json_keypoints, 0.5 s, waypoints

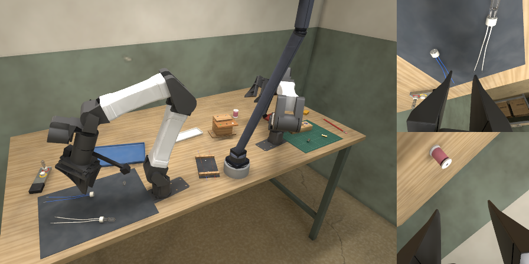R 266 -329 133, 94 10 -34, 10 85 51, 75. L 114 521 93, 19 33 -93, -69 72 12, 33. Camera -570 601 660, 70 -50 -51, -58 -82 2
{"right": {"points": [154.0, -340.5, 173.2, 261.7, -369.1, 108.2, 270.8, -288.1, 157.1]}, "left": {"points": [91.8, 481.6, 204.2, 95.7, 540.1, 96.2, 132.4, 502.0, 90.0]}}

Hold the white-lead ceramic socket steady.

{"left": {"points": [15.4, 478.8, 162.8, 1.7, 547.6, 61.9, 45.4, 519.4, 50.8]}}
